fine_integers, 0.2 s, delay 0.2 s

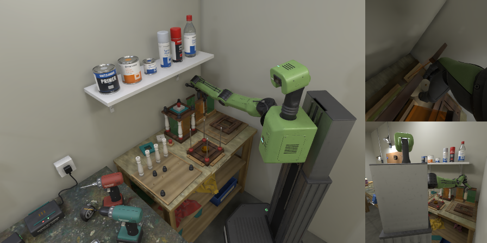R 384 -721 144, -1 21 -98, -54 -83 -17, 36, tips 15 20 124, 24 73 125, 6 70 126, -10 38 59. Base. Camera 474 815 1067, 4 -81 -58, -100 -1 -5
38432,-72054,14378,-28255,8214,983,3633,1530,2014,12435,2387,7278,12541,648,7015,12576,-1001,3797,5901,0,0,0

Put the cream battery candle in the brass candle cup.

38419,-72113,18658,-28241,8223,1003,3383,1518,2167,12387,2390,7271,12543,645,6795,12509,-1004,3799,5891,1,0,5
